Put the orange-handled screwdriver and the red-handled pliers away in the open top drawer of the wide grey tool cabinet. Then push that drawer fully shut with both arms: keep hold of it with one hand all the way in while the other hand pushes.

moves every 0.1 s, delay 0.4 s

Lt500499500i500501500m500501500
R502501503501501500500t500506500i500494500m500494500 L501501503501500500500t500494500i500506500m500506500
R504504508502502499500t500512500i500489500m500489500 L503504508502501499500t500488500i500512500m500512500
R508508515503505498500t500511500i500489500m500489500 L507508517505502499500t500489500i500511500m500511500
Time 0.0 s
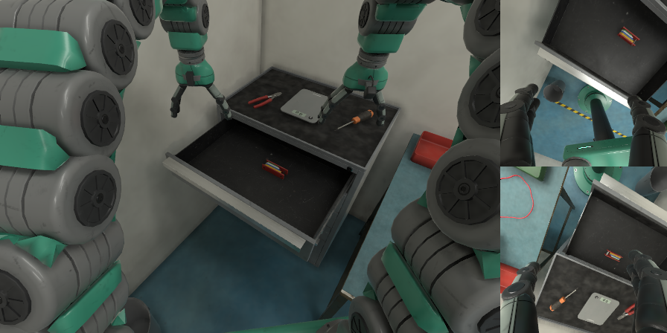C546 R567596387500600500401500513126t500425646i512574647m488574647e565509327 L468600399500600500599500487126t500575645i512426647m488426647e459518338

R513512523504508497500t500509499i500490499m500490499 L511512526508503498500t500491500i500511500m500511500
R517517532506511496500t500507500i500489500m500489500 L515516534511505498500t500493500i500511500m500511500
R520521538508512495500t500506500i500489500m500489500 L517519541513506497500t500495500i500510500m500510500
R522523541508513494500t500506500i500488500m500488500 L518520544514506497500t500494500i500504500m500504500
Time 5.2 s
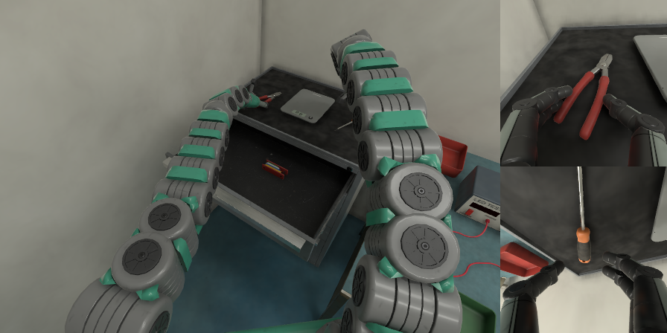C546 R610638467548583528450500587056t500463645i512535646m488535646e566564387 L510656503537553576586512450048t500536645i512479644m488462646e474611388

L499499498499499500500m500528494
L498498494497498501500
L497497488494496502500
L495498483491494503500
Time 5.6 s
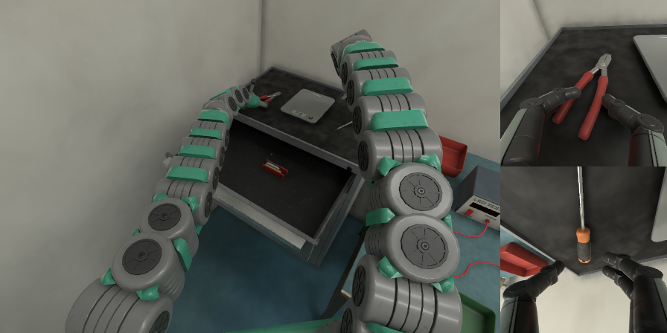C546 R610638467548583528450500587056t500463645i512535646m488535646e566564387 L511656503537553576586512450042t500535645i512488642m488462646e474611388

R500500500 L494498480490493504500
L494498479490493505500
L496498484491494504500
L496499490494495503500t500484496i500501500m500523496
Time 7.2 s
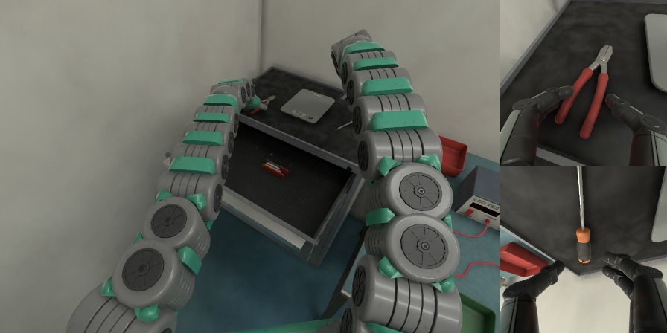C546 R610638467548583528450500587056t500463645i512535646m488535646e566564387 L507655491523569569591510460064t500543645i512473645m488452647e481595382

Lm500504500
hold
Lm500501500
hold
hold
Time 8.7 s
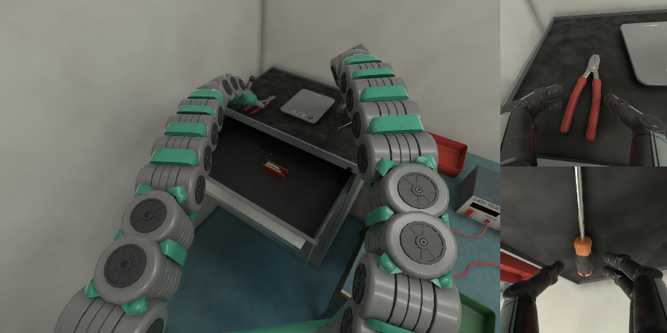C546 R613650469549583528450500587056t500463645i512535646m488535646e569572390 L508650492539562568580513442064t500541646i512460646m488459646e471591384

Rt500512500i500488500m500488500 L502512502501502499500
Rt500512500i500488500m500488500 L501507501
Rt500503499i500498499m500498499 L500504500
Rt500510497i500492498m500492498
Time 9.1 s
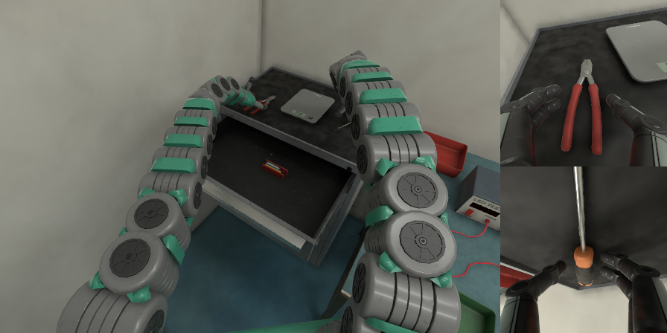C546 R613654469549582528450500587046t500468646i512531646m488531646e569575391 L510653494550559564571515431067t500543645i512459646m488457647e466602388

Rt500517493i500488496m500488496
Rt500521491i500483494m500483494 Lt500497500i500503500m500503500
Rm500485495 Lt500492500i500508500m500508500
Rt500519492m500485495 Lt500488500i500512500m500512500
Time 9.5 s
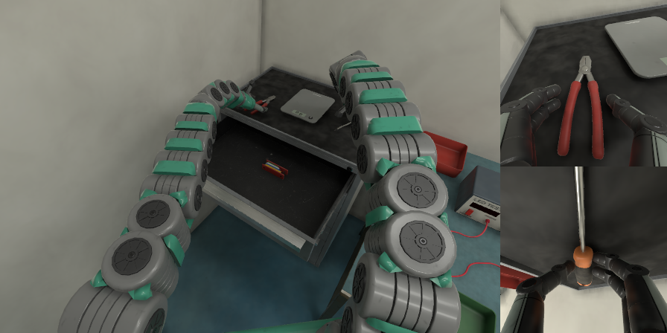C546 R613654469549582528450500587025t500479645i512521646m488520646e569575390 L510655495551558564570515430067t500543645i512458646m488457647e465606388

Ri500484495 Lt500488500i500512500m500512500
Ri500484494 Lt500488500i500512500m500512500
Lt500497499i500501500m500503499
Lt500489497i500505499m500510498
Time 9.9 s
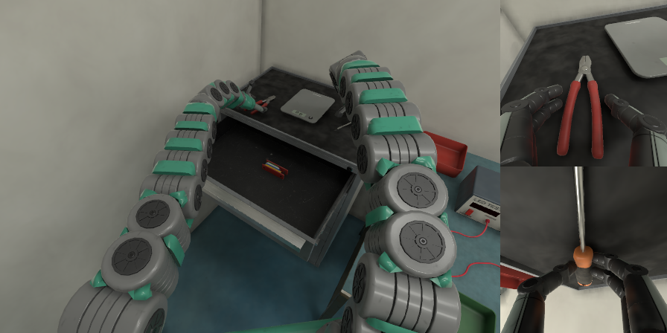C546 R613654469549582528450500587019t500482644i512519646m488518645e569575391 L510655495551558564570515430058t500538646i512463646m488462647e465606388

Lt500480493i500510496m500517495
Lt500478493i500512496m500519495
Lt500477493i500511497m500523494
Lm500526494
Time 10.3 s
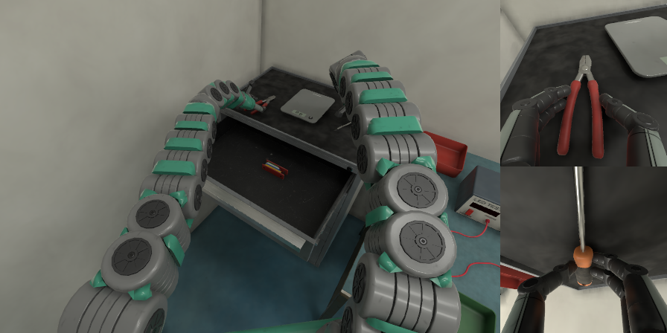C546 R613654469549582528450500587019t500482644i512518646m488517646e569575390 L510655495551558564570515430044t500531646i512473646m488467647e465606388

Lt500480494
Lt500481494m500527493
Lm500528493
hold
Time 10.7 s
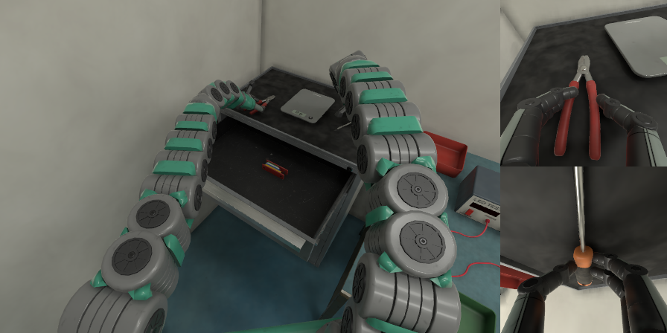C546 R613654469549582528450500587018t500482644i512518646m488517646e569575390 L510655495551558564570515430034t500527645i512486642m488465647e465606388

R500499500
R499496499
R498491498
R495485493
R491480488500501500500
R485480479499502500500
R479484472499502501500
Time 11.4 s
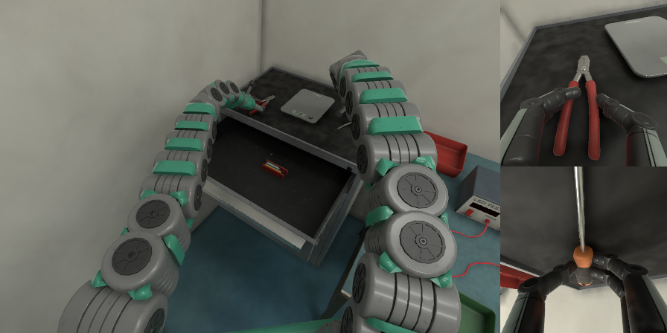C546 R613653469549582528450500587018t500483644i512518646m488517646e569574390 L510655495551558564570515430033t500526645i512488642m488465647e465606388

R473490464499503501500t500519492i500483494m500485495
R471495458499504500500
R468499455499504500500
R467500454499504501500
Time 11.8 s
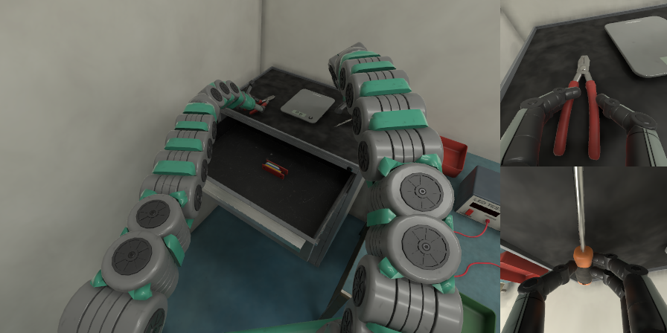C546 R610646464549582528451500587018t500483644i512518646m488517646e565566386 L510655495551558564570515430033t500526645i512488642m488464647e465606388

R467499455499505501500
R467500455498505501500
R467499455498505500500 L499496499
R467501454498504500500 L498490497
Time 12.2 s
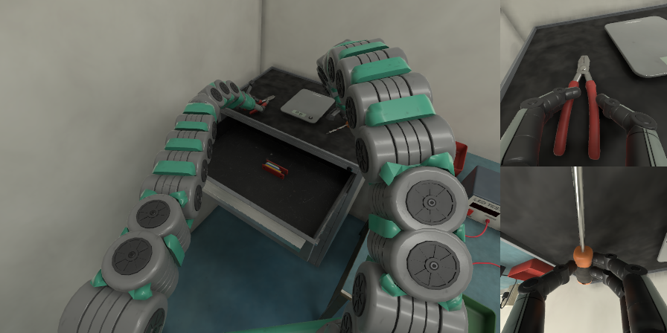C546 R598644448550582527454499589018t500482644i512518646m488517646e553555375 L510655495551558563570515430033t500526645i512488642m488464647e465606388

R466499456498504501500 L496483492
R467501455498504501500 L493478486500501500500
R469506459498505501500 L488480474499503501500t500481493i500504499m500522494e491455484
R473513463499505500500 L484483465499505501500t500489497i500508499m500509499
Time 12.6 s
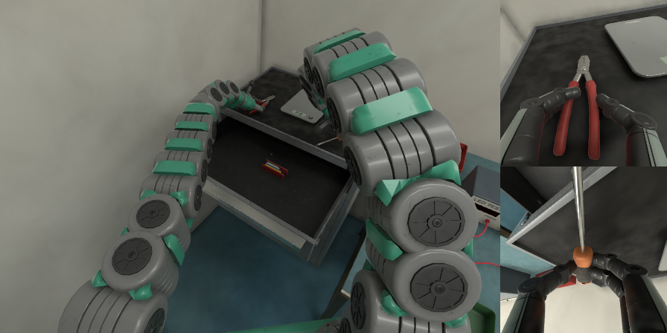C546 R584644429552582524459499591018t500482644i512518646m488516646e538548363 L510655495551558563570515430033t500526645i512488642m488464647e465605388

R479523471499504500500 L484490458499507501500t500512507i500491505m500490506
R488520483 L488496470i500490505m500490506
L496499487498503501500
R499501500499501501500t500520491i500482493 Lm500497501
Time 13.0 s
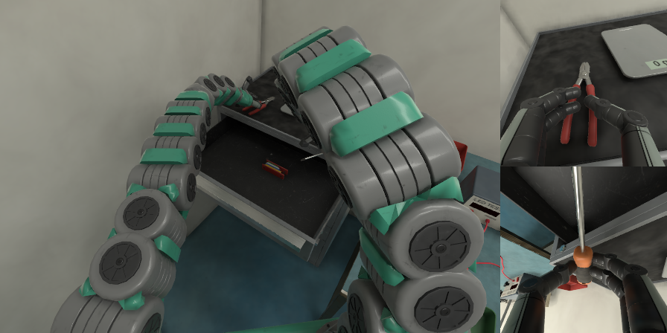C546 R571645411552583522463499593018t500482644i512518646m488516646e523544351 L507648489552557563569515429001t500508639i512489642m488490641e463591384

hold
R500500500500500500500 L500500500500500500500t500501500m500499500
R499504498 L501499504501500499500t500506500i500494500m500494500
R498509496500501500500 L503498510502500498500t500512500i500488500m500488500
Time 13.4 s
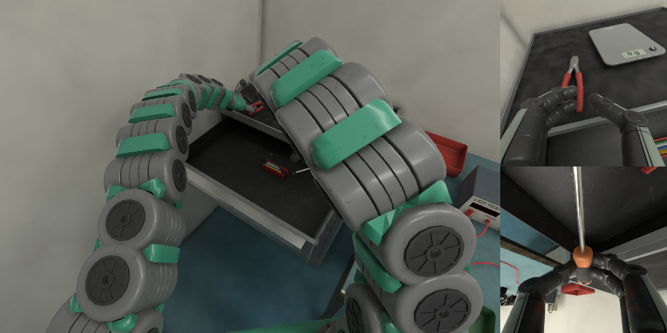C546 R566652403553582519466500594018t500482644i512518646m488516646e516548348 L503645477556558560564516425018t500518645i512483646m488483647e457579378

R495519492 L504498518504500497500t500516500i500484500m500484500
R493530487500502500500 L506498523505501496500t500516500i500483500m500483500
R493541485500503500500 L506497523505501496500
R494548486500504501500 L505497519505501496500
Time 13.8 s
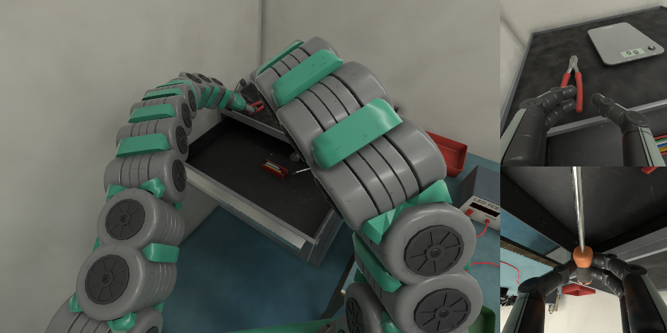C546 R565653403553583519467500594018t500482644i512518646m488516646e515549349 L503645478556557559564515425027t500523646i512479646m488479647e457581379

R495549490500504501500 L503497513504500497500
R497547494499503501500 Li500499500
R498538498499502501500 L501500501
R499529499500501501500
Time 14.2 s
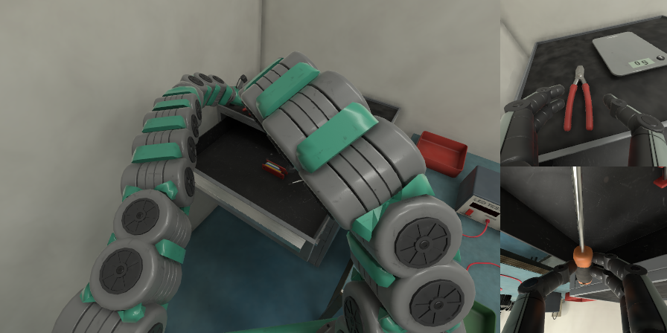C546 R563664398554582517470500595018t500482644i512518646m488516646e510557350 L505644486559552561564516425059t500539646i512462647m488462647e459589383

R500518500
R501511500t500518493i500484494m500487495
R500505500t500508497i500493498m500494498
R500502500500500500500t500499500i500501500m500501500
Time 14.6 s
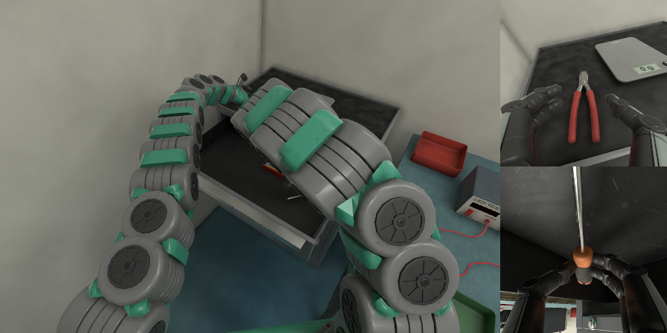C546 R562683396554583514474501597018t500482644i512518646m488516646e507573355 L506643489561549563564517425063t500541646i512460646m488460647e459593384

hold
Rt500499500i500502500m500502500
Rt500498500i500502500m500502500
Rt500496500i500503500m500504500
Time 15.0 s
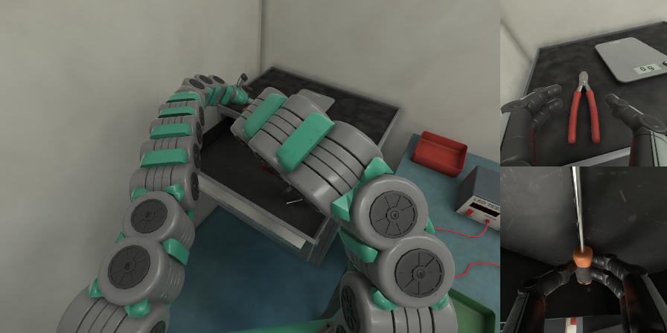C546 R562689396554583514474500597018t500482645i512518646m488516646e506578356 L506643489561549563564517425064t500541646i512460646m488460647e459593384

Rt500490500i500509500m500510500
Rt500485500i500514500m500515500
Ri500512500m500513500
hold
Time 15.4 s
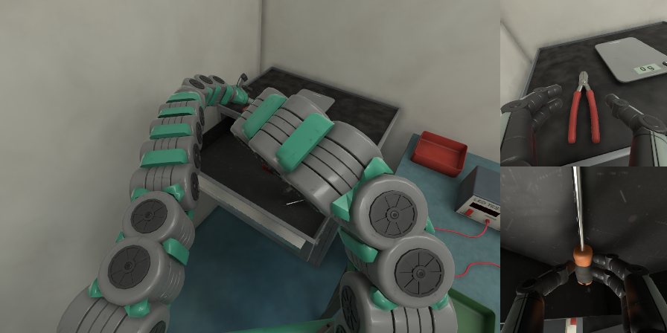C546 R562689396554583514474500597023t500480645i512520646m488519646e506578356 L506643489561549563564517425064t500541646i512460646m488460647e459593384

Rm500504500
hold
R500499500i500501500
R500497500
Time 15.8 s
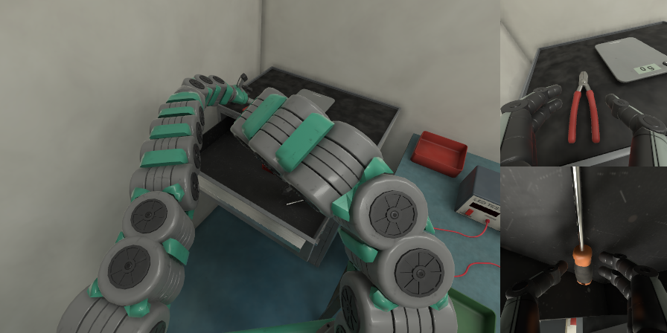C546 R562689396554583514474500597049t500466645i512532647m488532646e506578356 L506643489561549563564517425064t500541646i512460646m488460647e459593384

hold
hold
hold
L502504503
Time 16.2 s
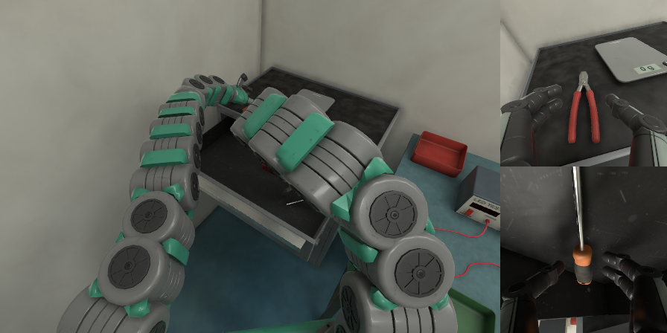C546 R562689396554583514474500597055t500464645i512535647m488535646e506578356 L506643489561549563564517425064t500541646i512460646m488460647e459593384

L504508506
L507514511
L510518514
L511521512501501500500
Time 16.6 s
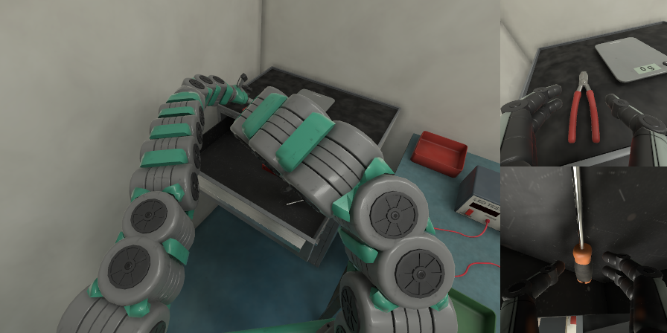C546 R562688396554583514474500597055t500464645i512536646m488535646e506577356 L506643489561549563564517425064t500541646i512460646m488460647e459593384

L508519509
L504514505
L502512502
L501507501
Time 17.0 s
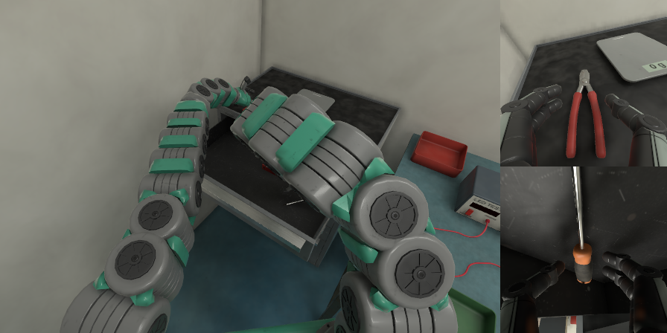C546 R562688396554583514474500597055t500464645i512536646m488535646e506577356 L509649494560550562564517425064t500541646i512460646m488460647e461603387

L500505501
hold
hold
L500503500500500500500
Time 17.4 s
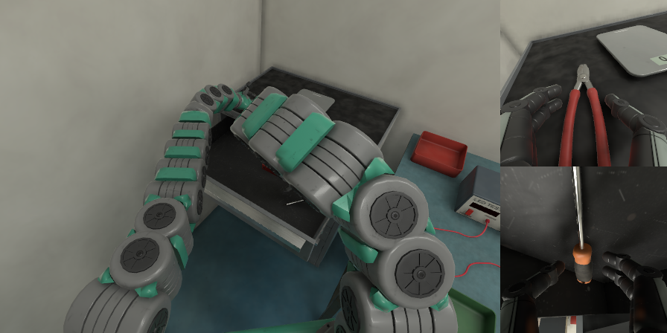C546 R562688396554583514474500597055t500464645i512536646m488535646e506577356 L511655495561549563563518425064t500541646i512460646m488460647e461613389

Lt500494500i500506500m500506500
Lt500489500i500511500m500511500
Lt500488500i500512500m500512500
Lt500488500i500512500m500512500
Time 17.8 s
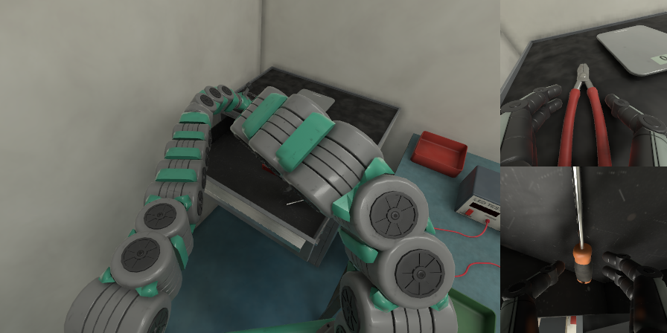C546 R562688396554583514474500597055t500464645i512536646m488535646e506577356 L511655496561548563563517425064t500541646i512460646m488460647e461614389

Lt500499500i500501500m500501500
Lt500492498i500504499m500507498
Lt500483494i500509497m500514496
Lt500478492i500513496m500518495
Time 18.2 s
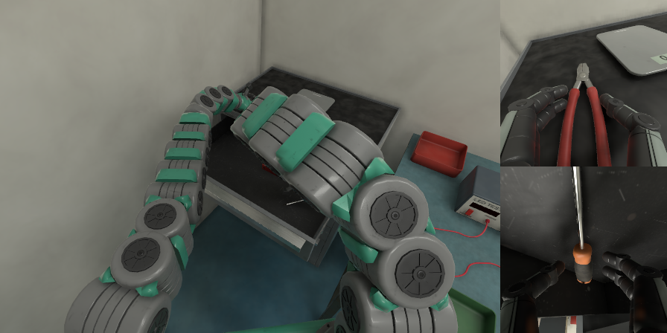C546 R562688396554583514474500597055t500464645i512536646m488535646e506577356 L511656495561548563563517425045t500531646i512471647m488469647e461615389

Lt500480493
Lt500478493i500508498m500524494
Lt500479494
Lm500525493
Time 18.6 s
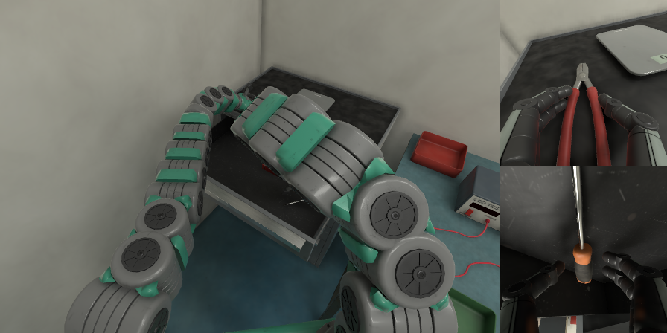C546 R562688396554583514474500597055t500464645i512536646m488535646e506577356 L511656495561548563563518425038t500529645i512479645m488469647e461615389

Lm500526493
hold
hold
L498496499
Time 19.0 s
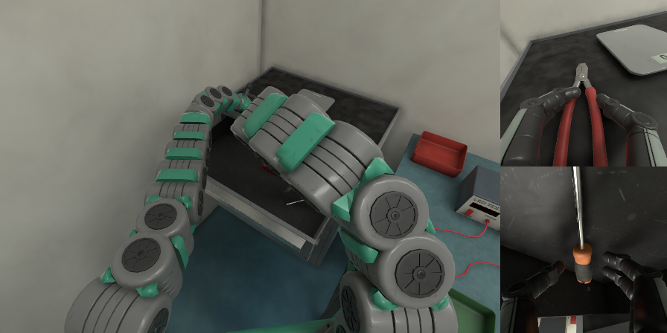C546 R562688396554583514474500597055t500464645i512536646m488535646e506577356 L511656495561548563563518425031t500526645i512488642m488467647e462615389

L497491498
L494483493
L491479487499501501500
L486479479499502501500
L481483472498503502500
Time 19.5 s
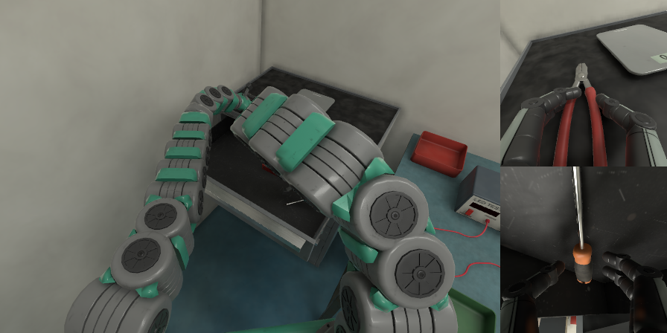C546 R562688396554583514474500597055t500464645i512536646m488535646e506577356 L510655495561548563563518425031t500526645i512489642m488467647e461614389

L476488464497504503500
L471491458497504503500
L469495455497505503500
L468497454496506504500
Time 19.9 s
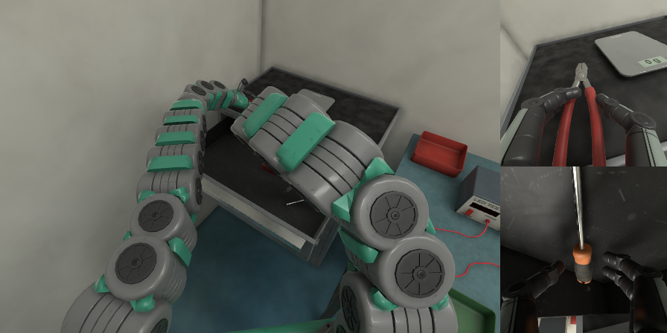C546 R562688396554583514474500597055t500464645i512536646m488535646e506577356 L505648489562548562562518424030t500525645i512489642m488467647e460600385

L468500455496506504500
L470504458496506504500t500482494m500528492
L474516465496506504500
L479527473496506504500
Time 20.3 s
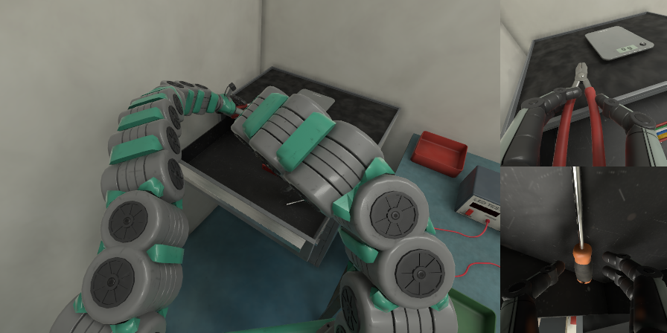C546 R562688396554583514475500597055t500464645i512536646m488535646e506577356 L494645472563552558558518421030t500525645i512489642m488467647e449582376

L487542481496506503500
L491550490497506503500
L497554498497506504500
L503552504497505504500
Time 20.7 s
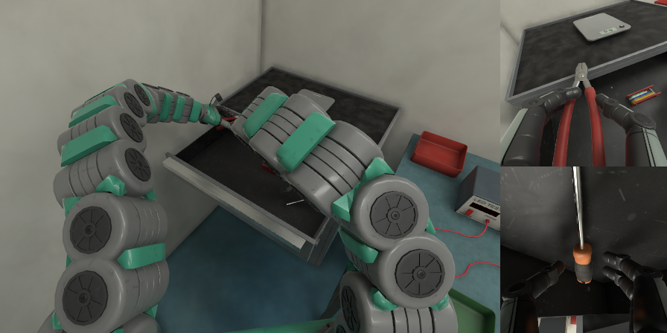C546 R562688396554583514474500597055t500464645i512536646m488535646e506577356 L482649456564558551552518416030t500525645i512489642m488467647e434574368

L507549508498504503500
L508541512499503502500
L508533511
L507523510500500501500
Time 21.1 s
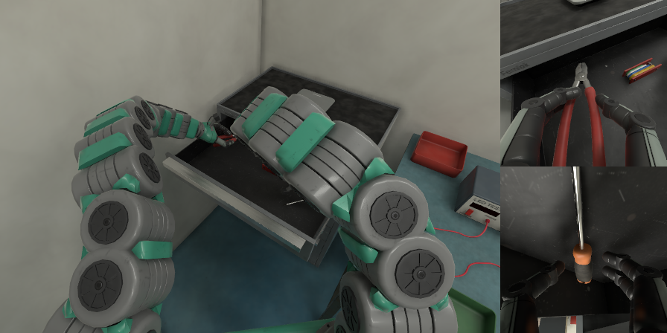C546 R562688396554583514474500597055t500464645i512536646m488535646e506577356 L480670452565563543543516411030t500525645i512489642m488467647e433585371

L505514508
L503509505t500484495m500525493
L502505503t500493498m500512498
Lt500501500m500500501
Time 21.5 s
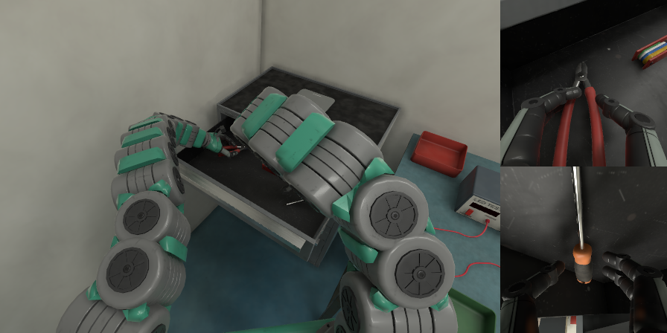C546 R562688396554583514474500597055t500464645i512536646m488535646e506577356 L483687456565565538539514409030t500525645i512489642m488467647e440602378

L500500500500500500500i500499500m500499500
Lt500501500i500498501m500499500
Lt500502500i500497500m500498499
Lt500504500i500495501m500496500
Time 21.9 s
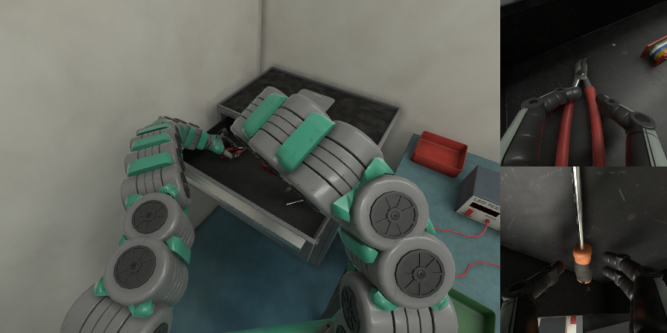C546 R562688396554583514474500597055t500464645i512536646m488535646e506577356 L484690458565565539539515409031t500526645i512489642m488466648e443607380

Lt500510500i500481503m500492499
Lt500512500i500477503m500491499
Li500480502m500495499
Li500488501m500500499
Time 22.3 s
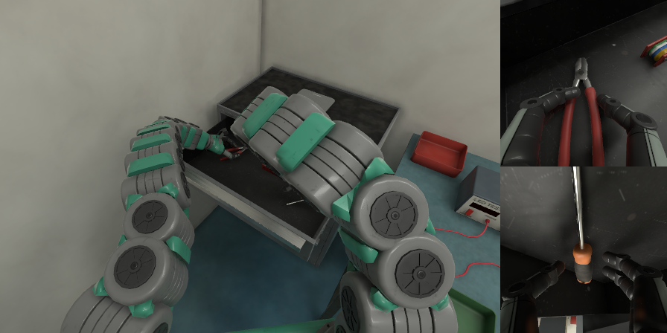C546 R562688396554583514474500597055t500464645i512536646m488535646e506577356 L484690458565565539539515409035t500528645i512487642m488464648e443607380

Lm500503500
Lm500503500
L500499500
L500497500
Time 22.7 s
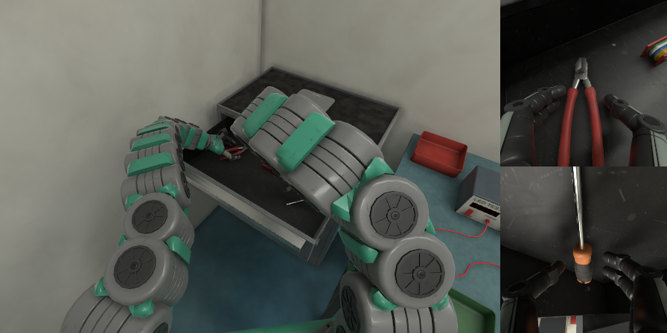C546 R562688396554583514474500597055t500464645i512536646m488535646e506577356 L484690458565565539539515409062t500540645i512464646m488456647e443607380

hold
hold
L500500500
hold
Lt500499500i500501500m500501500
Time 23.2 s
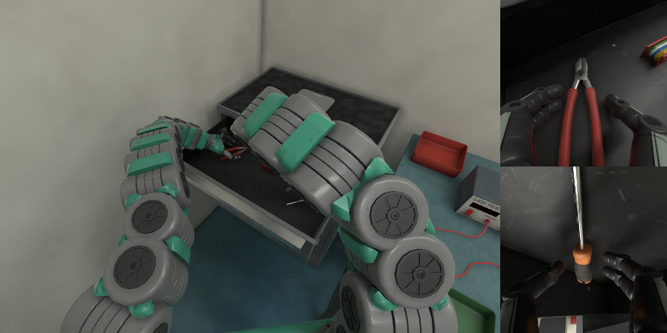C546 R562688396554583514474500597055t500464645i512536646m488535646e506577356 L484690458565565539539515409063t500541645i512461646m488459647e443607380

R499495499
R498489498 Lt500492500i500506500m500506500
R495480494500501501500 Lt500497500i500503500m500503500
R490472490501503502500 Lt500494500i500505500m500505500
R482464485501506504500 Lt500501500i500500501m500501500
R476461480501509505500 Li500499500
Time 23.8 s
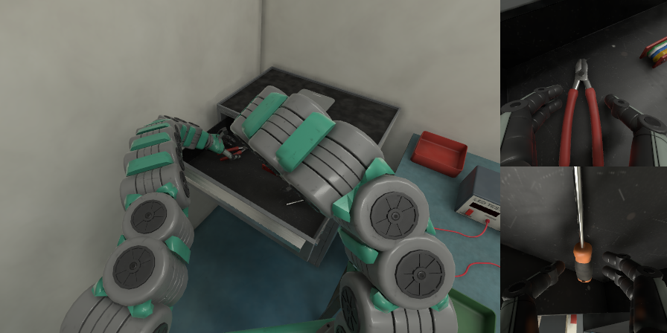C546 R561687395554583514474500597055t500464645i512536646m488535646e506577356 L484689458565565539539515409062t500540645i512461646m488460647e443607380

R472461475502511506500
R469465471502513507500
R465470469501513507500
R462477467500514507500
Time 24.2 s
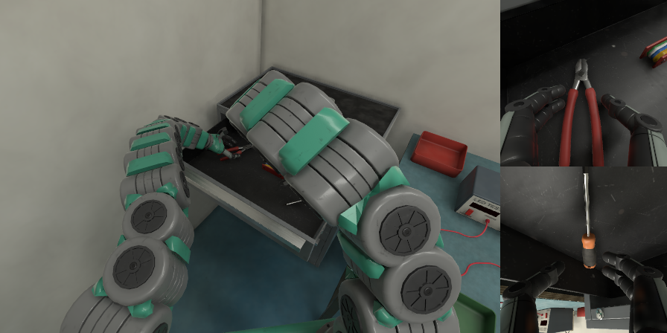C546 R556675390551585513480497598055t500464645i512536646m488536646e505566350 L484689458565565539539515409053t500535645i512465647m488464647e443607380

R460484465500514507500
R458489464500515508500
R457492462500515507500
R457494463500514507500
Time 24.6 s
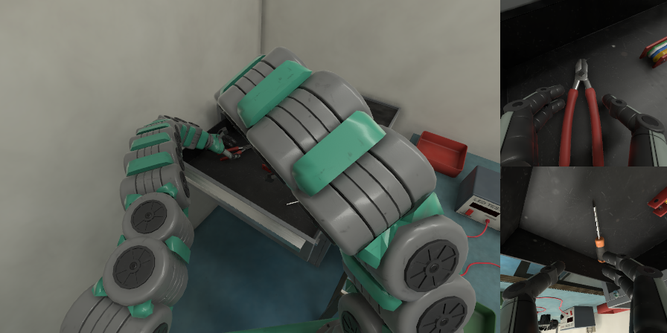C546 R543661378544589508497493600055t500464645i512536646m488536646e503549337 L484689458565565539539515409055t500537645i512464646m488464647e443607380

R457495463500514507500
R458496463500515508500
R461502463499515507500
R465511464499514507500
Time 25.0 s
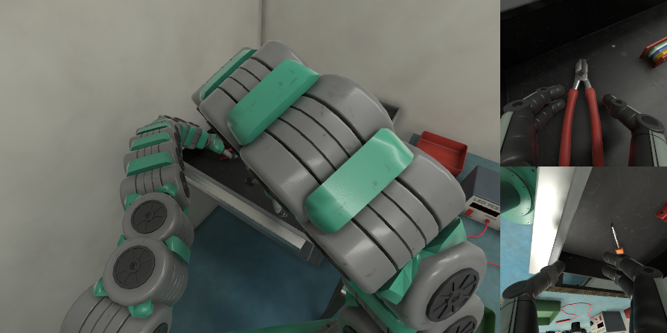C546 R525657363536593502517491598055t500464645i512536646m488536646e498542325 L484689458565565539539515409055t500537645i512464646m488464647e443607380

R471524467498514506500
R476534471498514506500
R482541478498512506500
R488542485499510505500
